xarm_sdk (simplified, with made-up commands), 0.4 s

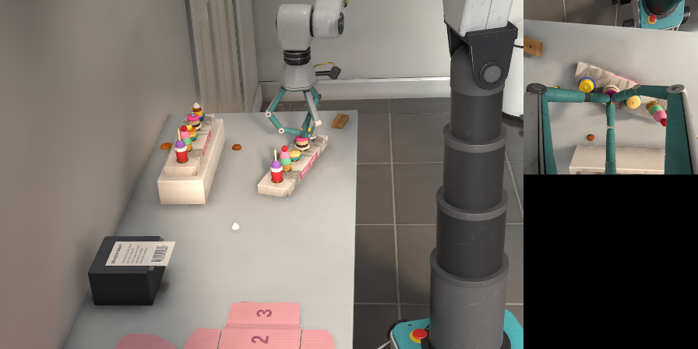R 291 -314 38, 0 0 -100, 66 75 0, 4, tips 0 -9 167, 8 4 167, -7 4 167. Base. Camera 589 1445 964, -10 -87 -49, -99 15 -8
arm.set_servo_cartesian([290.5, -314.5, 37.8, 180.0, 0.0, 138.7])
arm.set_gripper_position(22)
arm.move_thumb(0.0, -8.5, 167.4)
arm.move_index(8.2, 4.3, 167.3)
arm.move_middle(-7.1, 3.8, 166.8)
base.move(0.0, 0.0, 0.0)

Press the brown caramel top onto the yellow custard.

arm.set_servo_cartesian([298.4, -317.7, 63.1, 180.0, 0.1, 138.7])
arm.set_gripper_position(65)
arm.move_thumb(0.0, -13.5, 167.4)
arm.move_index(11.2, 6.3, 167.3)
arm.move_middle(-11.1, 6.8, 166.8)
